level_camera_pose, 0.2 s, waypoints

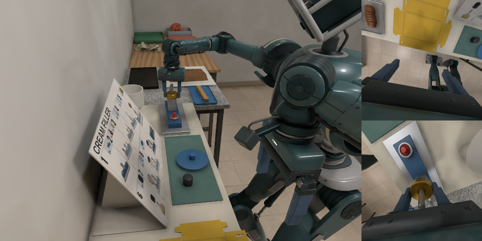R -39 454 1013, 0 100 1, -99 0 11, 51. L 172 331 320, 0 100 0, -12 0 99, 110. Base. Camera 567, 0 50 86, 100 0 0
R490613503500600501401500511051 L543583330500600500488500599110 B500500500

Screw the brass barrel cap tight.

R490613503500600501411499545042
